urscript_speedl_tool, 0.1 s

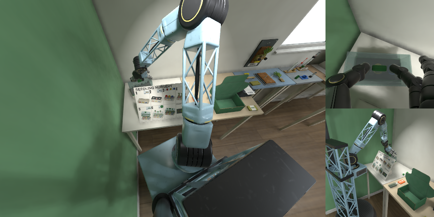R -209 665 781, -23 84 49, 88 -4 47, 49, tips 0 -37 175, 30 103 172, 0 35 178, -30 105 172. Base. Camera 843, 0 82 57, 100 0 0

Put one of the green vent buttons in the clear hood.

speedl(in_tool([0.048, 0.094, -0.112, 0.00, 0.00, 0.00]), a=5)
rq_move(169)
set_thumb([0.000, 0.000, 0.000])
set_index([0.000, 0.058, -0.043])
set_middle([0.000, 0.000, 0.000])
set_ring([0.000, 0.014, -0.020])
set_base([0.000, 0.000, 0.00])
